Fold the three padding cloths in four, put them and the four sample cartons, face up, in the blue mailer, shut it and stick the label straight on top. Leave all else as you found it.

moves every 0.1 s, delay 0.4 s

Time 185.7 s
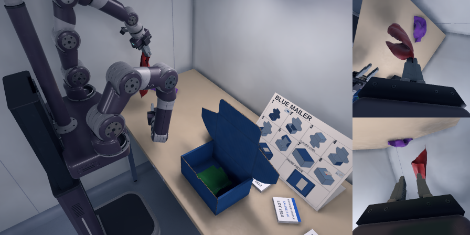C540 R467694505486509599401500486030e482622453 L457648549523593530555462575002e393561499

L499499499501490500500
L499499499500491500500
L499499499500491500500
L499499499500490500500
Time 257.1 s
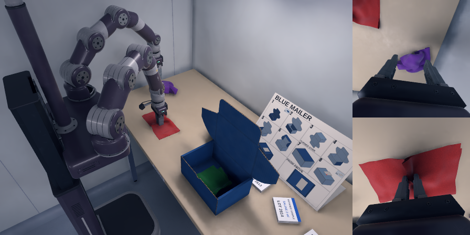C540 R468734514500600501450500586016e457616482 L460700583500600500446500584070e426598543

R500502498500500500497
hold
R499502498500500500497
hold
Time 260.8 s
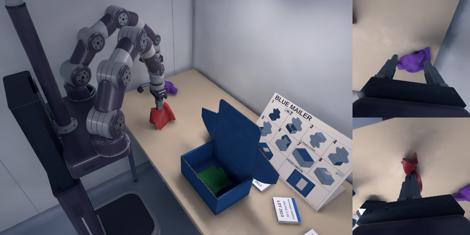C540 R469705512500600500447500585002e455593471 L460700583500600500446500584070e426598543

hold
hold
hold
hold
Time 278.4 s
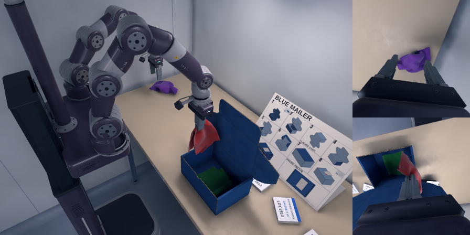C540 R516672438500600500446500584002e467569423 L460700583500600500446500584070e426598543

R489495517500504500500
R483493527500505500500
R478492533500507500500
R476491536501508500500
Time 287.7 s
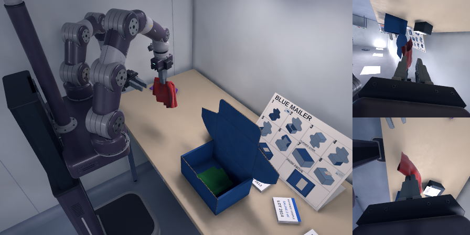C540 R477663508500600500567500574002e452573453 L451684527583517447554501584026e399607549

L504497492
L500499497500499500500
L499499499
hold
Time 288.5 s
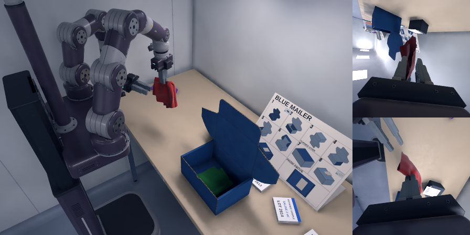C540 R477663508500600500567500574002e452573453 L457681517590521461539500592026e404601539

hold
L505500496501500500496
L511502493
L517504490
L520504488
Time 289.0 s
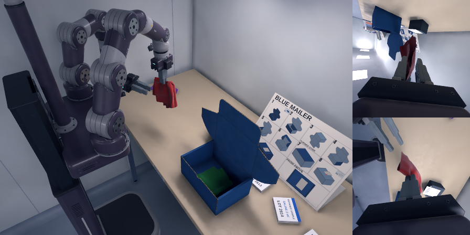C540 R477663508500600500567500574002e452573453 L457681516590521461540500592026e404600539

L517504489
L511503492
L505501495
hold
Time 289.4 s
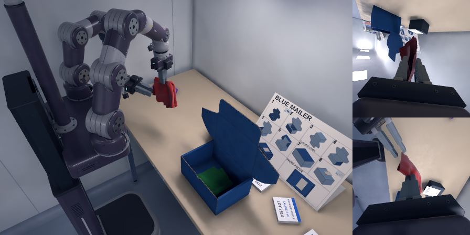C540 R477663508500600500567500574002e452573453 L463682513590521461540500592022e409602537

hold
hold
L500499499
hold
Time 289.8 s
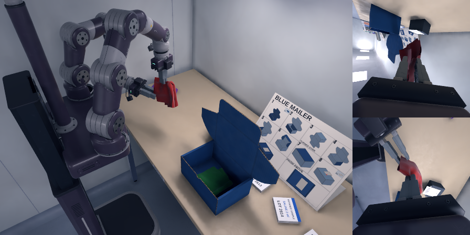C540 R477663508500600500567500574002e452573453 L468683511590521461540500592022e415603534

L500499499
L500499500
hold
hold
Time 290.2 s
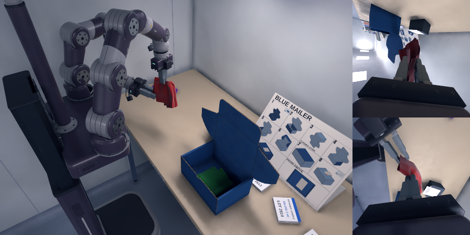C540 R477663508500600500567500574002e452573453 L468683511590521461540500592022e415603534

hold
L500499499500500500478
hold
hold
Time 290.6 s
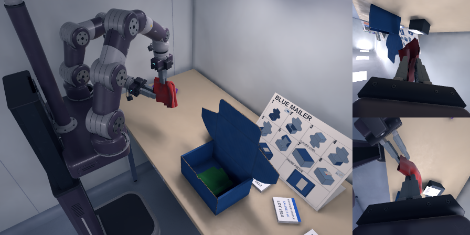C540 R477663508500600500567500574002e452573453 L468683511590521461540500592022e415603534

hold
hold
hold
hold
hold
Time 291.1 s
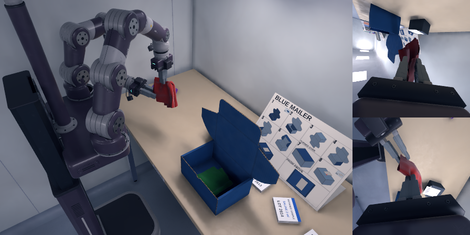C540 R477663508500600500567500574002e452573453 L468683511590521461540500592022e415603534

hold
hold
hold
hold
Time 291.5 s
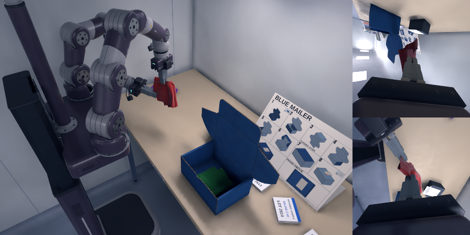C540 R477663508500600500567500574002e452573453 L468683511590521461540500592002e415603534

hold
hold
R497499495
R494499491
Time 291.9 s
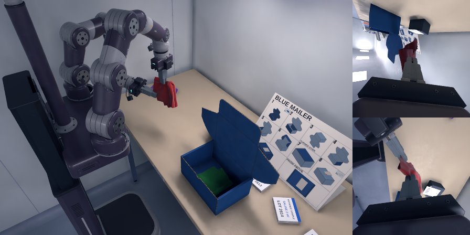C540 R477663508500600500567500574002e452573453 L468683511590521461540500592002e415603534

R492499490
R493499491
R496499494
hold
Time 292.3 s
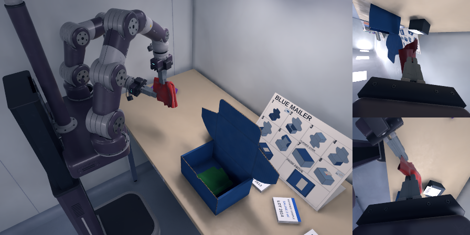C540 R476663507500600500567500574002e452573452 L468683511590521461540500592002e415603534

hold
hold
R499499499500501500528
L499499498
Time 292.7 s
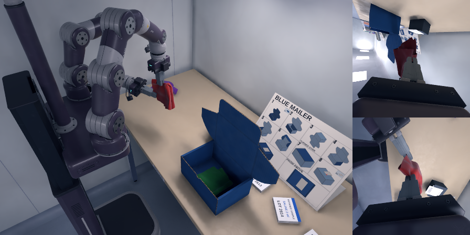C540 R474663504500600500567500574002e450571450 L468683511590521461540500592002e415603534

hold
hold
hold
hold
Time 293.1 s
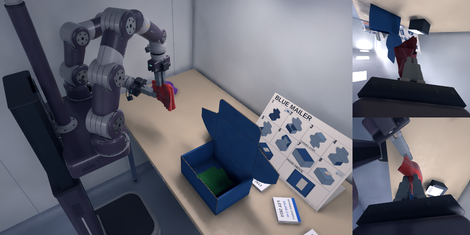C540 R474663505500600500567500574028e450571450 L468683511590521461540500592002e415603534

hold
hold
R501496497502497499500 L499496505500498502500
R502492495503495498500 L498492512500495505500
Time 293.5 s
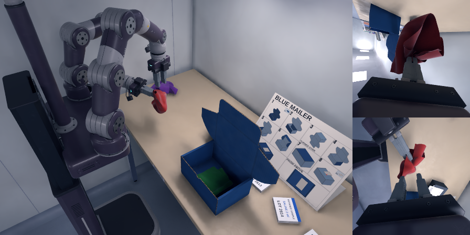C540 R474663505500600500568500574030e450571450 L468683511590521461540500592002e415603534

R502489492505493498500 L497489517499491507500
R503488491506491497500 L497487521498489509500
R504489490506491496500 L498486521498489510500
R504492490506491496500 L499487519499488510500
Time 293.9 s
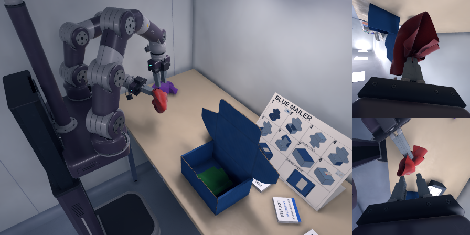C540 R474662504501600501565498576030e450571449 L468682513590523463537501593002e415602534

R503496490504490497500 L499489516498487508500
R502499489501490498500 L499489513496487506500
R501500489500491498500 L499490512496486506500
R501501489500491497500 L499490511497486506500
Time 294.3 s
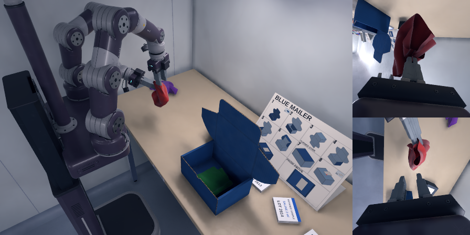C540 R476658501506599510555488583030e447567441 L467677522591535478521507597002e409590530

R500501488501490497500 L499491509497486505500
R500501487501490497500 L499491509496486505500
R500501487500490497500 L499492509496486506500
R500502488500490498500 L499492508497486506500e496485483
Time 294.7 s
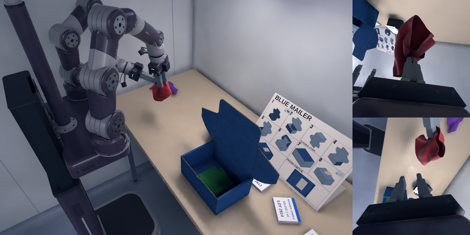C540 R477657497507599514543484589030e446565436 L467673528590542492502513599002e405581522

R500502489500491498500e500496498 L499492508497486506500e497486485
R500502490500491497500e497499492 L498493508496486506500
R500503490500489497500e497502491 L498493508496487505500
R501502491500488497500e498500493 L498492507497488504500
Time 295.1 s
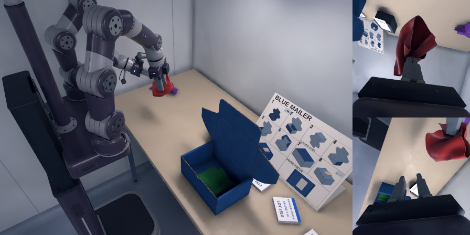C540 R477658491510598516526482595030e444564432 L466669533586551511477518596002e402575513

R501503491499487497500e500499496 L498492506497489503500
R502505491499486496500e500500497 L499493506497491502500
R502506492499485496500e500500497 L499493506498492502500
R502506493499485496500e500500498 L499494506498492502500e498494496
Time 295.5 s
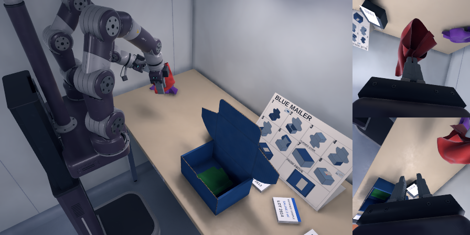C540 R477660487511598518509481598030e443563429 L466666537578558524457521588002e399570506

R501507492499485496500e501501499 L499493506497491502500e500493498
R501507492498485496500e501501499 L499493506497491502500
R501506494498486496500e501501499 L499493505498492502500
R500505495499486496500e501500499 L499492503497493503500
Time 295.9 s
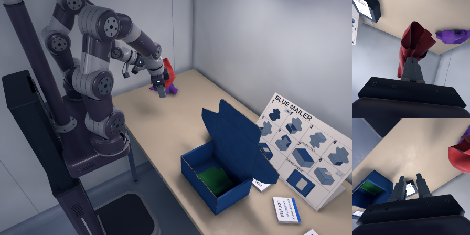C540 R478662484512597519486483598030e443563427 L466663540572562532444523580002e396567502

R499505495499485497500 L499491501495495507500
R499504496498485497500 L500490500494498510500
R500504496498485497500 L500489499493500511500
R500504496498485497500 L501488499492501511500
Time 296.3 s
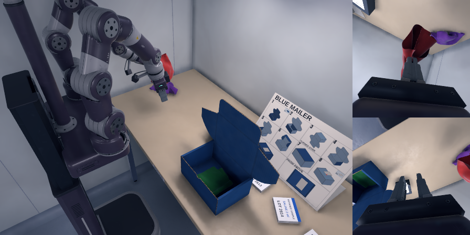C540 R478665481514597520464486592030e443563427 L465660542565566538434524571002e395565500

R500504497498486497500 L500488500492500512500
R499504497498486497500 L499488500493499512500
R499504497498485497500 L498488500495498510500
R500503498498485497500 L498489499497496508500
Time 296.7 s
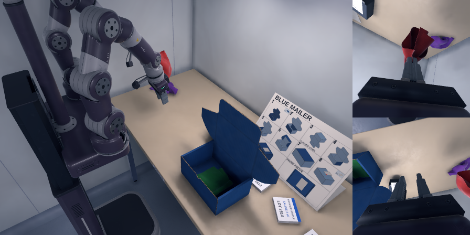C540 R478668479513597520442491581030e444563427 L465656542553578532429521567002e393562498

R500503498498485497500 L499490498499493505500
R500503499498485497500 L500490498501491503500
R500503499498486496500 L501490497502490503500
R500503498498486496500 L501491496503490502500
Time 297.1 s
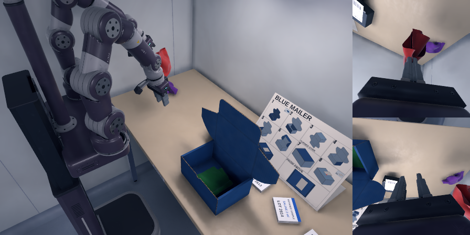C540 R478670478513597520425497566030e444563427 L465651542539589525425515564002e393561498

R500502498499488498500 L501493496503492501500
R500501499499492499500 L500495496502495501500
R500501499499496499500
L500499499500499500500
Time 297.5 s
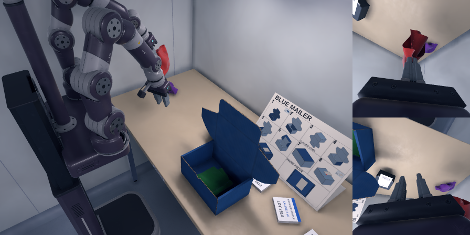C540 R478671478514597520412503547030e445564429 L465647541530590531416510553002e394561497

hold
L499499500
hold
hold
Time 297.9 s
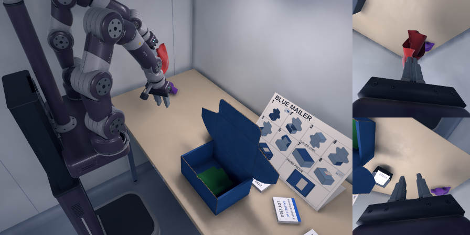C540 R479672478514597520407505538030e445564429 L465645540527590536412508547002e394561496

hold
hold
R499499500
R499500501 L499500499
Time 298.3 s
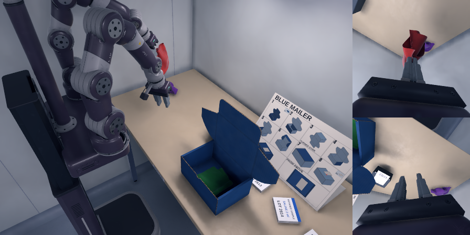C540 R479672478514597520408505538030e445564429 L465645540527590535412508547002e394561497

hold
L499500499
hold
hold
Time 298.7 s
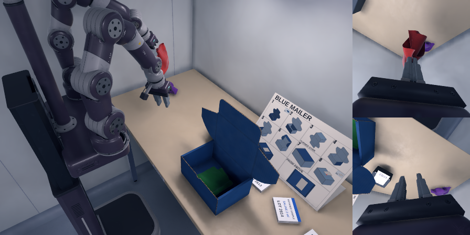C540 R479672478514597520408505538030e445564429 L465645540527590535412508547002e394561497

hold
hold
hold
R500499500501500499500
R504500502502499498500
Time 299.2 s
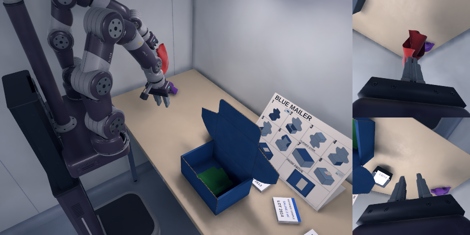C540 R479672478514597520408505538030e445564429 L465645540527590535412508547002e394561497

R509501506504497495500
R514502512507495491500
R516501517510492489500
R515499523514489487500
R510497529517486487500
R501497533520484490500e508509508 Le500499500
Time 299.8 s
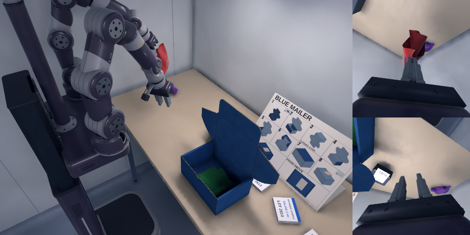C540 R481673479517596523407508536030e446565430 L465645540527590535412508547002e394561496

R490502534522484494500
R483510530522485498500
R479514524522488501500
R476513518523490504500
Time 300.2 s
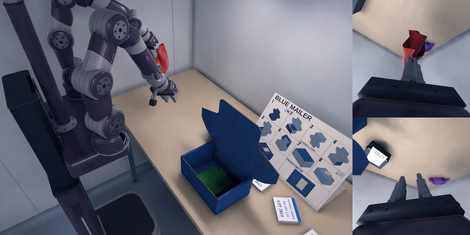C540 R487673490529585544405520523030e448567433 L465645540527590536412508547002e394561497

R474508511523491505500
R473503505522493506500 L499499499
R475499499522495507500
R478496495520496507500e518532515
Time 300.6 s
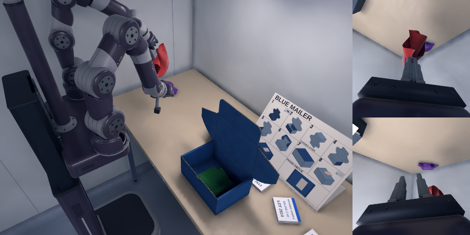C540 R482677503520565573402520509030e455575441 L465645540527590536412508547002e394560497

R482493492518498506500
R486492491515499506500
R490493492512500505500
R493494494509500503500
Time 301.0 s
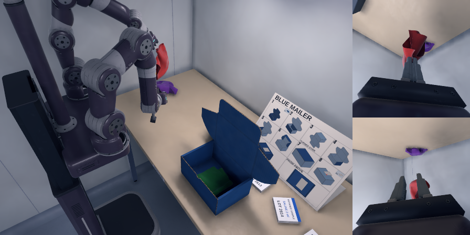C540 R471679507508539592401510504030e463589449 L465645540527590535412508547002e394560496

R496496496505500502500
hold
hold
hold
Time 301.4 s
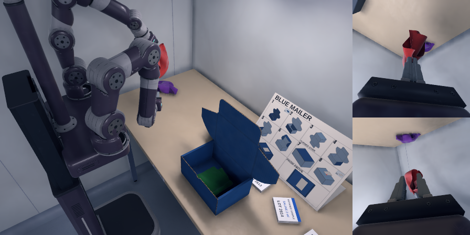C540 R465677504504518598400502504030e468598452 L465645540527590535412508547002e394560497

R501498504501501500494e494500500 L501499500e498507499
R502497509501503500500 L502499500
R503495515502504499500 L503499501
R504494520502505499500 L505499501
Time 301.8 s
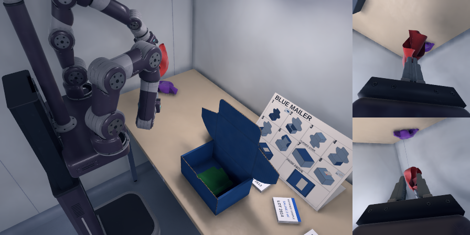C540 R464676503504514599400500504030e468600453 L465645540527590535412508547002e394560497

R505494521502506500500 L506500501
R505494521503506500500 L506499502
R505494521503506499500 L505499501
R506493521502506499500 L505499501
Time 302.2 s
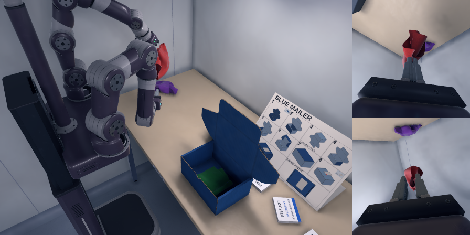C540 R466675508508512599400500509024e465600454 L467645540527590535412508547002e394562497

R506493521502506500500 L505499501
R505494520502506500500 L505499501
R503495516502505500500 L505499501
R502497511501504500500 L503499500
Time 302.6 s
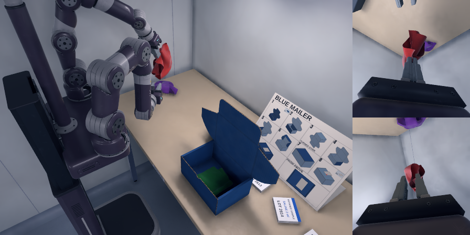C540 R469672518517508598401500517024e459600460 L469645541527590535412508547002e397563498

R501498505 L501499499
hold
hold
hold
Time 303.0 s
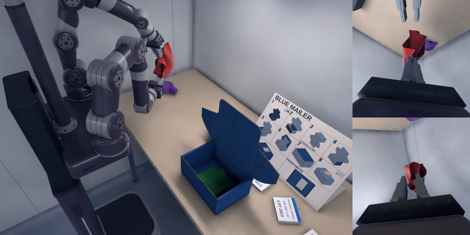C540 R471670527525505597403499525024e454599463 L472645542527590535412508547002e399563499

R500499499
hold
hold
hold
hold
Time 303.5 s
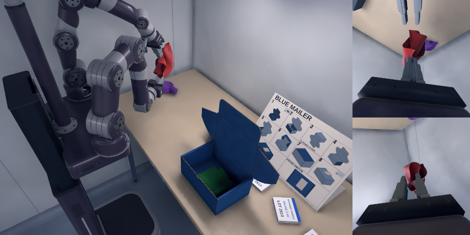C540 R471670527526505596403500526024e453599464 L472645542527590535412508547002e399563499

hold
L499498499
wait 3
R501499504
R503500509
R504500514
R505500519500500499500
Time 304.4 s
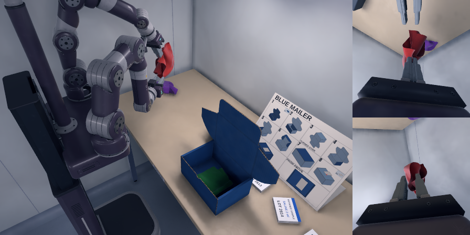C540 R471670527526505596403500526024e453599464 L472645542527590535412508547002e399563499

R506500521
R506501520
R505500515
R503499510
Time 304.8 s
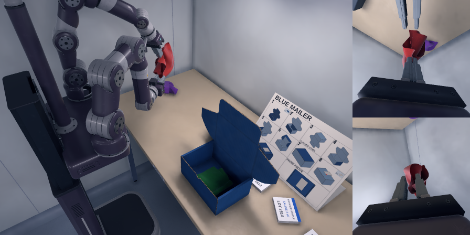C540 R473670532526505596403500526024e454600465 L472645542527590535412508547002e399563499

R501499505
hold
hold
hold
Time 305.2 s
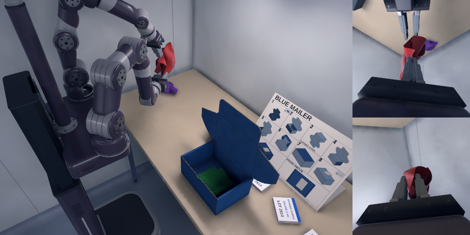C540 R476670541526505596403500526024e454602468 L472645542527590535412508547002e399563499

hold
R499499499500500500476
hold
hold
